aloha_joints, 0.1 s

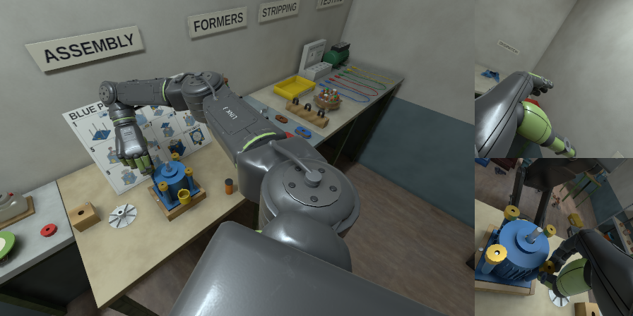R joints 88 42 -102 49 128 -107 -132, 482 -336 960, -5 6 -100, -76 65 8, 13, tips 26 32 124, 18 64 125, 6 56 122, -10 43 56, -22 42 51. L joints 14 109 26 137 43 -73 150, 434 336 1411, 95 -26 -16, -30 -91 -29, 96, tips 15 12 123, 21 -106 124, 4 -106 125, -13 -107 122, -28 -104 102. Torso joints 458. Base. Head -65 45. Camera 59 -72 1429, 30 -64 -71, -91 -43 0
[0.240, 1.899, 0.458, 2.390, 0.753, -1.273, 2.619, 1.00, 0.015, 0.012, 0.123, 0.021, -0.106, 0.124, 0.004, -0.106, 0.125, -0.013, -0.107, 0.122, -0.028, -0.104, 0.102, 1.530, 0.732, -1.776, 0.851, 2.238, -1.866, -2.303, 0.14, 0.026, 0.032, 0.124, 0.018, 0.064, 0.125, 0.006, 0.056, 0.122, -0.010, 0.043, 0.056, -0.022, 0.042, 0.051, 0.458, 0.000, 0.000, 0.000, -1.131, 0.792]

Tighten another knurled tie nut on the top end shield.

[0.244, 1.898, 0.458, 2.392, 0.755, -1.276, 2.618, 1.00, 0.015, 0.012, 0.123, 0.021, -0.106, 0.124, 0.004, -0.106, 0.125, -0.013, -0.107, 0.122, -0.028, -0.104, 0.102, 1.541, 0.747, -1.772, 0.865, 2.239, -1.875, -2.284, 0.00, 0.028, 0.042, 0.121, 0.018, 0.057, 0.123, 0.006, 0.054, 0.121, -0.011, 0.044, 0.055, -0.022, 0.042, 0.050, 0.459, 0.000, 0.000, 0.000, -1.131, 0.792]
